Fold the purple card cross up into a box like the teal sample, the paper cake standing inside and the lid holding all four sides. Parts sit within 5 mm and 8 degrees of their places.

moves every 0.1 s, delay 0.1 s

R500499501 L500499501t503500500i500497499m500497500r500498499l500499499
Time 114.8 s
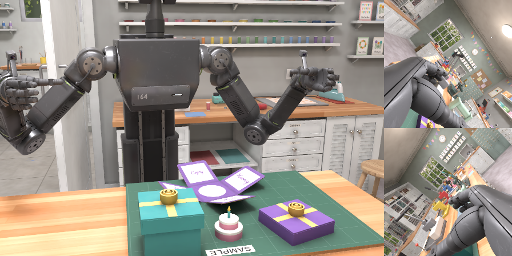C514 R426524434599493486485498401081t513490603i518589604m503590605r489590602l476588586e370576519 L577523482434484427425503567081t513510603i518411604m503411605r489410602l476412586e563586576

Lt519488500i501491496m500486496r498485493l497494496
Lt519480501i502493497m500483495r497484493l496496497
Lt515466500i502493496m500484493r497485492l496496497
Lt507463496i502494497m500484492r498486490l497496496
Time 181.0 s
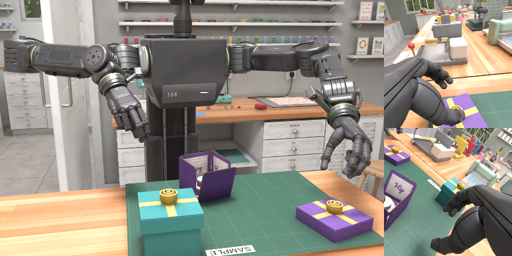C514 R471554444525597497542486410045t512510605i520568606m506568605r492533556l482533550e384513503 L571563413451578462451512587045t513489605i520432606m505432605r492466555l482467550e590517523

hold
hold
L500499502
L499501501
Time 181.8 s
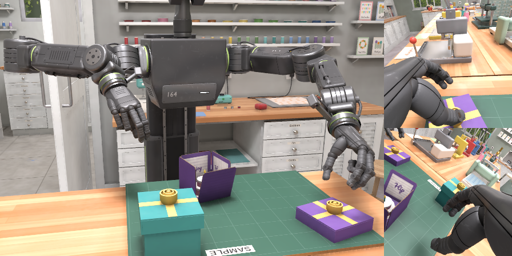C514 R471554444525597497542486410045t512510605i520568606m506568605r492533556l482533550e384513503 L571569411451578461449511585045t513489605i520432606m505432605r492466555l482467550e587521521

L498532501e490520493
L499525501
L500514502
L500506502
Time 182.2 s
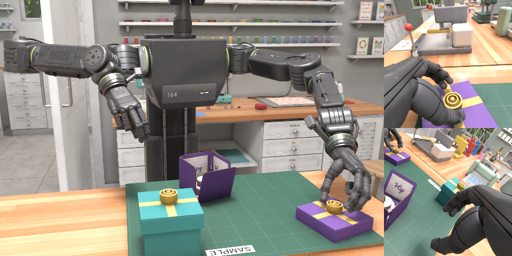C514 R471554444525597497542486410045t512510605i520568606m506568605r492533556l482533550e384514503 L571578410451578461449511585045t513489605i520432606m505432605r492466555l482467550e585526520

hold
hold
hold
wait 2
L500498504
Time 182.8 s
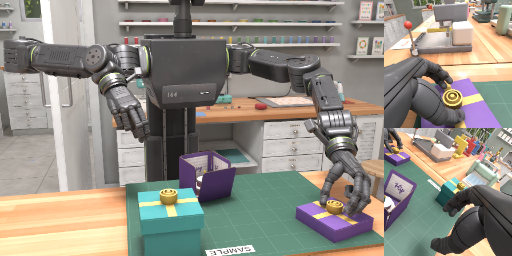C514 R471554444525597497542486410045t512510605i520568606m506568605r492533556l482533550e384514503 L571580410452578461449511585045t513489605i520432606m505432605r492466555l482467550e585528520

hold
hold
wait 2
Lt500494500i500505500m500505500
hold
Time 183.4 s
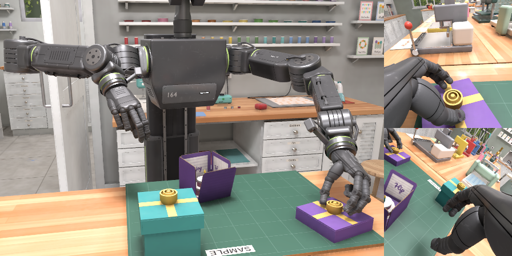C514 R471554444525597497542486410045t512510605i520568606m506568605r492533556l482533550e384514503 L571579411452578461449511585044t513489605i520432606m505432605r492466555l482467550e585527520

Lt500494500i500505500m500505500
Lt500496500i500506500m500505500
Lt500496500i500506500m500505500
Lt500496500i500506500m500505500
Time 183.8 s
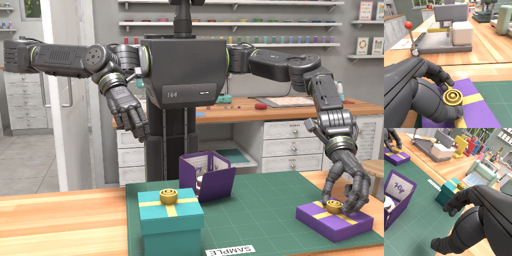C514 R471554444525597497542486410045t512510605i520568606m506568605r492533556l482533550e384514503 L571579411452578461449511585031t513482605i520439606m505439605r492466555l482467550e585527520

Lt500496500i500506500m500505500
Lt499500500i500502500m500505500
Lm500503500
Lt500494499i500504499m500501499l500500499
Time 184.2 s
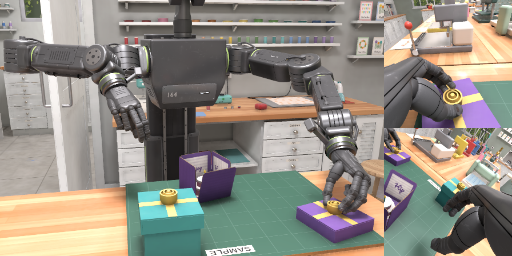C514 R471554444525597497542486410045t512510605i520568606m506568605r492533556l482533550e384514503 L571579411452578461449511585026t512482605i520443606m505444606r492466555l482467550e585527520

Lt501489498i500505499m500502499r500500497l501500498
hold
Li499506499m500504499l501500498
Lr500500498l500500498
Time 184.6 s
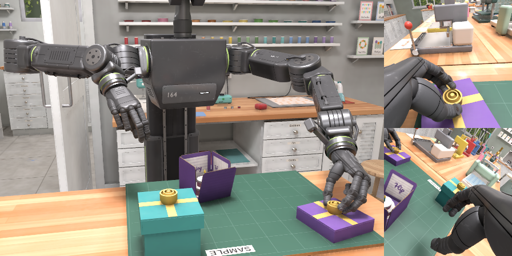C514 R471554444525597497542486410045t512510605i520568606m506568605r492533556l482533550e384514503 L571579411452578461449511585024t513480605i520444606m505444605r492466552l482467547e585527520

Lr500500498l500500498
Lr500500498l500500498
hold
Lr500499498l500499498
L499492502
L499480502
L499464503
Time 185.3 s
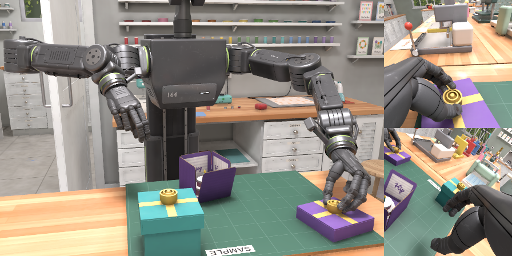C514 R471554444525597497542486410045t512510605i520568606m506568605r492533556l482533550e384514503 L571578410452578461449511585024t513480605i520444606m505444605r492465549l482466545e585527520

L498451504r499499499l500499499
L490446508500500501500e506461506
L476449515501500501500e504455506
L463461521503500501500
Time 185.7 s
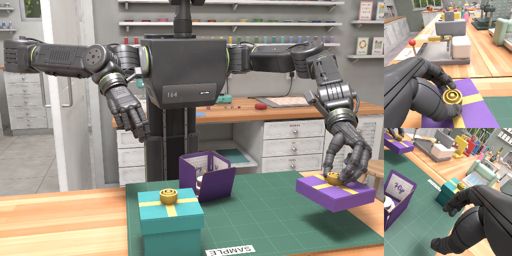C514 R471554444525597497542486410045t512510605i520568606m506568605r492533556l482533550e384514503 L567560412451578461449511585024t513480605i520444606m505444605r491465548l482465544e588513523

L453475526504500502500
L447486528504500502500
L444493530504500502500
L444497530504500502500
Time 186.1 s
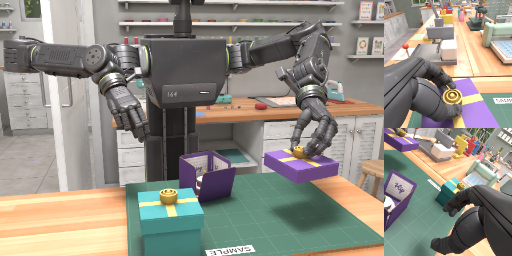C514 R471554444525597497542486410045t512510605i520568606m506568605r492533556l482533550e384513503 L550553421450579464448506585024t513480605i520444606m505444605r491465548l482465544e587501525

L443498530504500502500
L443498530504500503500e487490495
L443499530504500502500e484490493
L446498529504500502500e482491492
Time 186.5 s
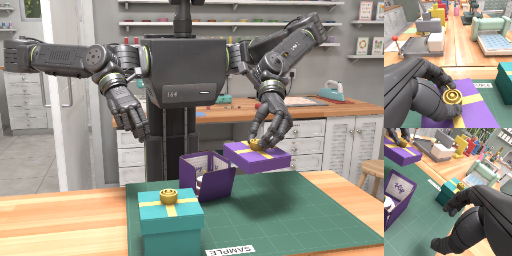C514 R471554444525597497542486410045t512510605i520568606m506568605r492533556l482533550e384513503 L530553431448579467447501585024t513480605i520444606m505444605r491465548l482465544e584497524

L448498527504500502500e480492491
L457500523503500502500e482495492
L470503517
L483504511501500501500
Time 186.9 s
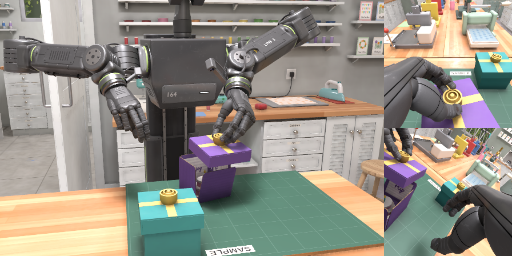C514 R471554444525597497542486410045t512510605i520568606m506568605r492533556l482533550e384514503 L514553439447579470447497585024t513480605i520444606m505444605r491465548l482465544e578495521

L493503505t502491498
hold
hold
L500499502
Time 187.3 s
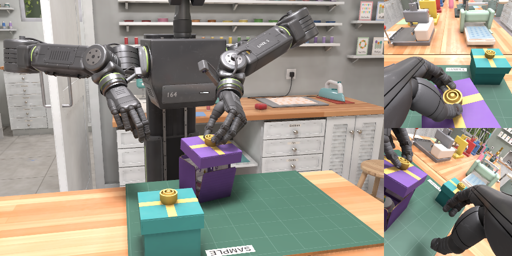C514 R471554444525597497542486410045t512510605i520568606m506568605r492533556l482533550e384513502 L512554440447579470447496585024t513480605i520444606m505444605r491465548l482465544e577495520

hold
L501500502501500500500
L501503503501499499500
L501506503501498499500
L501509503
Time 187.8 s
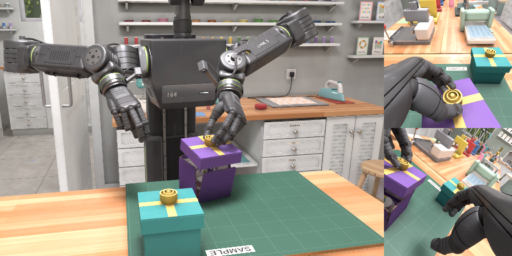C514 R471554444525597497542486410045t512510605i520568606m506568605r492533556l482533550e384514503 L512555440447580471446495584024t513480605i520444606m505444605r491465548l482465544e577495520

L501510502502499500500
L501509501502500501500
L500506503
L499503506
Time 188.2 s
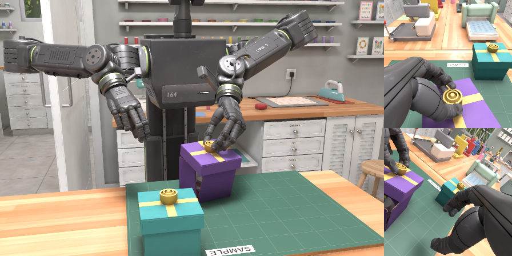C514 R471554444525597497542486410045t512510605i520568606m506568605r492533556l482533550e384514503 L512558440447580472446493584024t513480605i520444606m505444605r491465548l482465544e577497519

L497500509499500500500
L496499511498500499500
L496498511e503504500
L496498511e504508499
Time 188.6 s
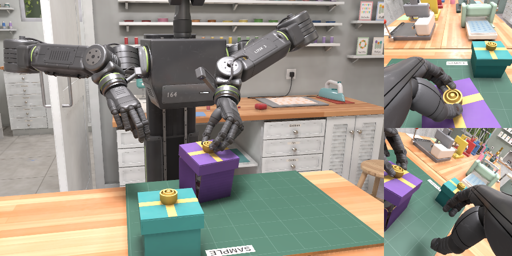C514 R471554444525597497542486410045t512510605i520568606m506568605r492533556l482533550e384514503 L511558443448580471446495584024t513480605i520444606m505444605r491465548l482465544e577498520

L496499510
L496500510
L497500509498500499500
L497501508495500498500
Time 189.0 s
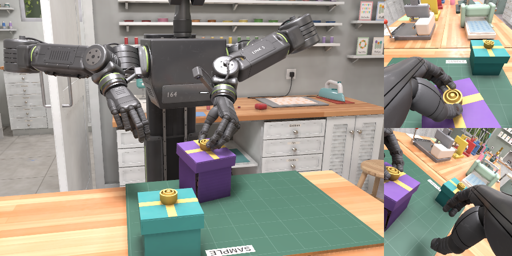C514 R471554444525597497542486410045t512510605i520568606m506568605r492533556l482533550e384513503 L509558446448580470446496584024t513480605i520444606m505444605r491465548l482465544e578499520

L497503508492500496500
L497506508489500495500
L498507506490500495500e501515496
L499507504e502518496
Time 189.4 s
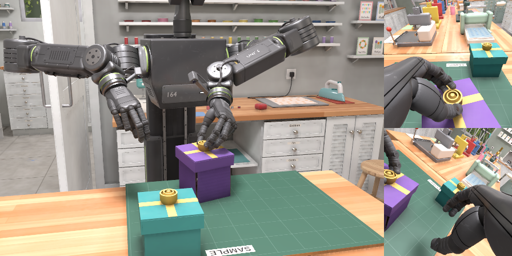C514 R471554444525597497542486410045t512510605i520568606m506568605r492533556l482533550e384513503 L508560448453579462446508584024t513480605i520444606m505444605r491465548l482465544e578502519

L501507502e502516497
L501508501499500500500
L502507501
L501505501
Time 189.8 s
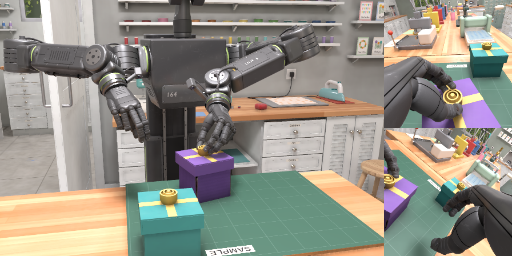C514 R471554444525597497542486410045t512510605i520568606m506568605r492533556l482533550e384513502 L508563448453579460446511583024t513480605i520444606m505444605r491465548l482465544e579506518

L501503501
hold
hold
hold
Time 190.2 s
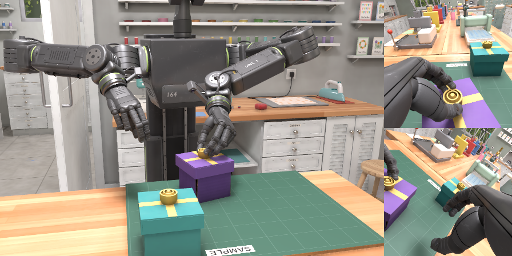C514 R471554444525597497542486410045t512510605i520568606m506568605r492533556l482533550e384513503 L508564448453579460446511583024t514480605i520444606m505444605r491465548l482465544e579507518

hold
hold
L501500501
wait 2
Lt500496499i500503499m500502499
L501499501t499500500i500501500m499500500
L501497501t500501500i500499500m500499500
L501496501t500501500i500498500m500498500
L501495501t500502500i500497500m500497500
L501494502t500502500i500497500m500497500
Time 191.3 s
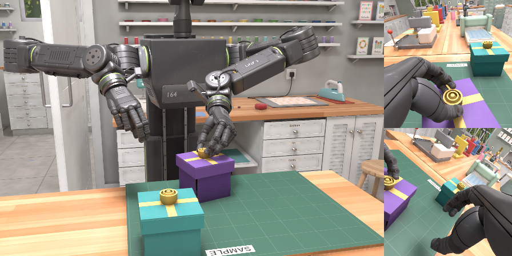C514 R471554444525597497542486410045t512510605i520568606m506568605r492533556l482533550e384513502 L508564448453579460446511583027t513482605i520443606m505443605r491465548l482465544e579507518

L502487503t500507500i499490500m500492500r500501502l500500501
L504478504t500512500i499487499m500487500r500502503l501502503
L507465507t500514500i500485499m500485500r501502503e506477510
L510454510t500509500r500500504l500501502e511470516
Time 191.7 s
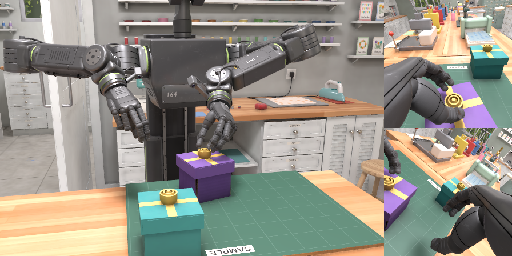C514 R471554444525597497542486410045t512510605i520568606m506568605r492533556l482533550e384513503 L509558448453579460446511583047t513491605i520431606m505432606r491466551l482466546e581503520

L512448512i500495500r500500503l500500501e513467520
L513448513i500499500r500499503l500500501e512469521
L511456511r500500502l500500501e510475519
L509467509l500500501
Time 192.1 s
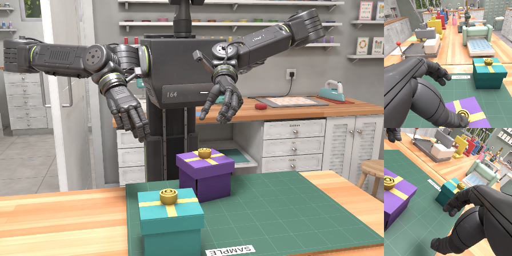C514 R471554444525597497542486410045t512510605i520568606m506568605r492533556l482533550e384513503 L513541452453579459446511583061t513498605i520424605m505424605r492466554l482467547e585492527

L505481505t500499500l500500501
L503491503l500500501
Ll500500501
Ll500500501
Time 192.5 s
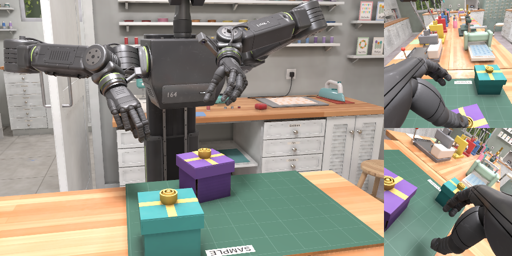C514 R471554444525597497542486410045t512510605i520568606m506568605r492533556l482533550e384514503 L515535453453579460446511583060t513497605i520424605m505424605r492466555l482467549e586489529

hold
Ll501500501
hold
hold
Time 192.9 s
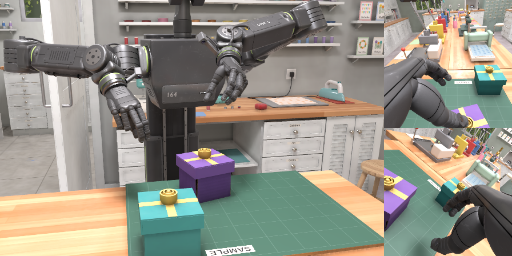C514 R471554444525597497542486410045t512510605i520568606m506568605r492533556l482533550e384514503 L515534453453579460446511583060t513497605i520424605m505424605r492466555l482467550e586489529

hold
hold
hold
hold
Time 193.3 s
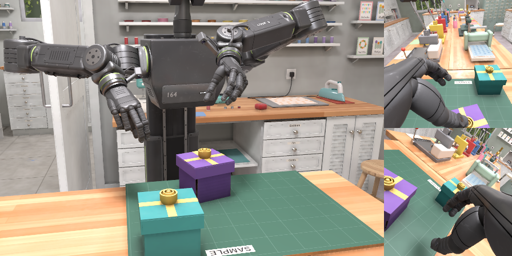C514 R471554444525597497542486410045t512510605i520568606m506568605r492533556l482533550e384514503 L515535453453579460446511583060t513497605i520424605m505424605r492466555l482467550e586489529

done
